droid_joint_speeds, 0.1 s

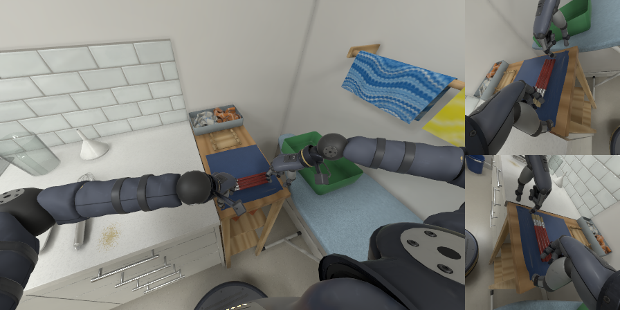R joints 61 91 -78 127 92 -40 -19, 392 -300 950, 0 0 -100, 64 76 0, 24, tips 15 20 124, 15 73 125, 6 44 74, -10 40 67, -21 39 60. L joints 76 15 -93 117 44 -69 59, 392 -106 950, 0 0 -100, -65 76 0, 25, tips 15 -19 125, 15 -74 126, 6 -43 74, -10 -40 66, -21 -39 60. Torso joints 729. Base. Head -20 46. Camera 126 -28 1442, 66 -24 -72, -34 -94 0

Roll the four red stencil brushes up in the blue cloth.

[0.01, -0.14, 0.07, -0.21, 0.62, -0.31, -1.04, 0.73, 0.000, 0.000, 0.000, 0.000, 0.000, 0.000, 0.000, 0.000, 0.000, 0.000, -0.001, -0.014, 0.000, 0.000, 0.000, 0.07, 0.07, -0.03, -0.10, 0.35, 0.43, -0.71, 0.73, 0.000, 0.000, 0.000, 0.000, 0.000, 0.000, 0.000, 0.000, 0.000, 0.000, 0.000, 0.000, 0.000, 0.000, 0.000, 0.000, 0.000, 0.000, 0.00, 0.00, 0.00]
